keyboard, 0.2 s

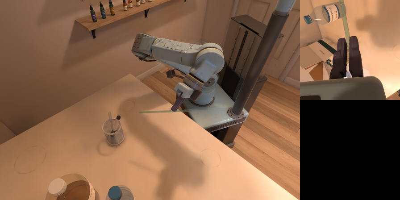R 61 471 407, -57 71 -42, 38 68 63, 5. Base. Camera 718, -4 72 69, 100 6 0

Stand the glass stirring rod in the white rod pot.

> a35 r13 k8 e10 l4 x2
